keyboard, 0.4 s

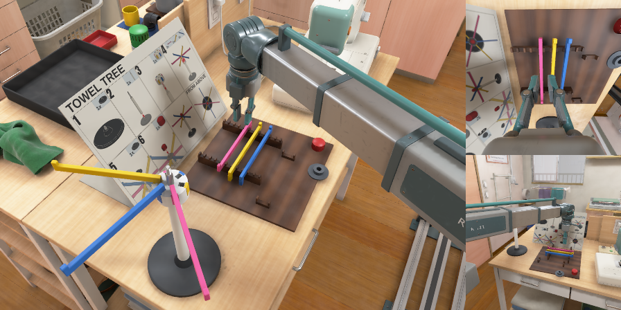R 27 688 754, 0 100 0, 91 0 -42, 17. Camera 808, 0 74 67, 100 0 0

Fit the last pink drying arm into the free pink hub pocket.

> f49 w6 e1
